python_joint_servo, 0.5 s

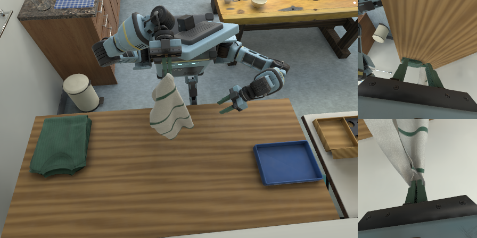R joints 162 25 -71 91 70 -99 61, 521 -113 607, 90 0 -43, 0 100 0, 3. L joints 120 51 -65 103 123 -78 -34, 488 144 305, -1 -70 -71, 100 -1 -1, 45. Torso joints 374. Base. Camera 1017 -134 1172, -49 6 -87, 11 99 1
right.servo_j([2.828, 0.432, -1.236, 1.587, 1.219, -1.735, 1.069])
right.gripper.move(0.003)
left.servo_j([2.096, 0.891, -1.132, 1.790, 2.144, -1.367, -0.599])
left.gripper.move(0.045)
torso.move(0.374)
base.move(0.000, 0.000, 0.000)

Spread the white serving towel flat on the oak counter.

right.gripper.move(0.005)
